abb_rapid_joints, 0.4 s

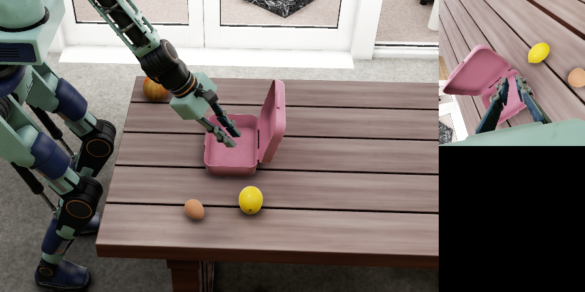R joints 55 51 26 103 43 7 -58, 586 -263 140, 55 6 -83, -36 -88 -30, 20. Torso joints 352. Camera 622 -1416 1155, -4 74 -67, 100 5 -1
MoveAbsJ [55.1,51.5,26.2,103.3,43.1,6.5,-57.5], vmax, fine, tool0;
g_MoveTo 19.9;
Set_torso [351.9];

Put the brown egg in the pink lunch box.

MoveAbsJ [36.3,51.5,-2.6,91.4,39.1,27.8,-34.5], vmax, fine, tool0;
g_MoveTo 42.6;
